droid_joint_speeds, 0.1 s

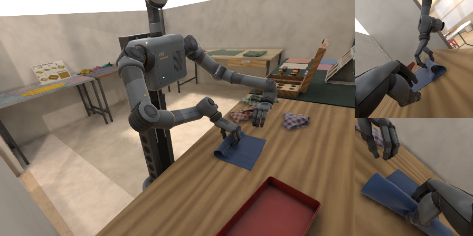R joints 44 40 -90 112 -1 -75 100, 467 -5 827, 11 1 -99, 99 5 11, 26, tips 17 21 123, 25 64 125, 6 64 124, -14 61 122. L joints 21 39 -19 76 113 -76 -87, 533 173 848, 2 -53 -85, -4 85 -53, 22, tips 17 -28 124, 25 -66 124, 6 -66 125, -14 -67 121. Torso joints 706. Base. Camera 749 -716 1379, -58 66 -47, 78 61 -11

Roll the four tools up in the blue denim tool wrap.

[0.11, -0.03, 0.21, -0.01, 0.72, -0.01, -0.30, 0.88, 0.000, 0.000, 0.000, 0.000, 0.000, 0.000, 0.000, 0.000, 0.000, 0.001, -0.011, -0.002, -0.01, 0.00, 0.00, 0.00, 0.00, 0.00, 0.00, 0.77, 0.000, 0.000, 0.000, 0.000, 0.000, 0.000, 0.000, 0.000, 0.000, 0.000, 0.000, 0.000, 0.000, 0.000, 0.000, 0.00]
